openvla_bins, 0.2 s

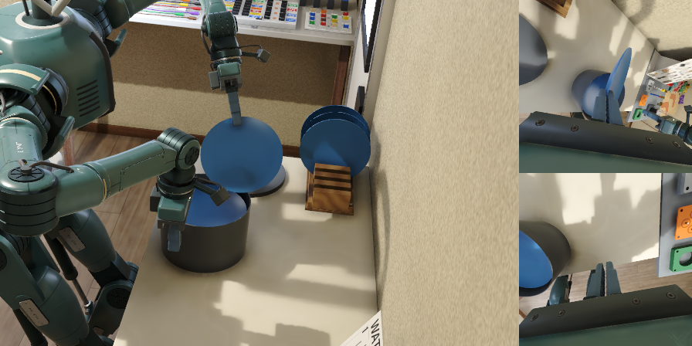R -159 130 1389, -9 82 56, -8 55 -83, 5. L -49 -115 1629, 17 98 4, 5 3 -100, 2. Base. Camera 1081, 8 -82 -56

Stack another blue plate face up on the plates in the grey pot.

128 128 128 128 128 128 17 105 141 120 104 125 140 0 128 128 128
